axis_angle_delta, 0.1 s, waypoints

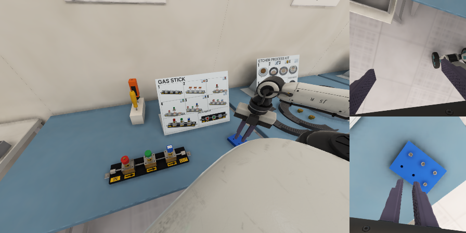R 191 -518 932, 1 0 -100, -97 -26 -1, 19. L 329 501 1210, 0 0 -100, 0 -100 0, 128. Base. Head -41 41. Camera 133 -56 1370, 56 -50 -66, -66 -75 0

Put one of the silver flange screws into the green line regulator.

right position: -3.6 -2.2 -0.5; rotation: -0.55 0.76 -0.35 0.7
left position: 0.1 0.0 0.0
base: 0.0 0.0 0.0
head: 0.1 0.0
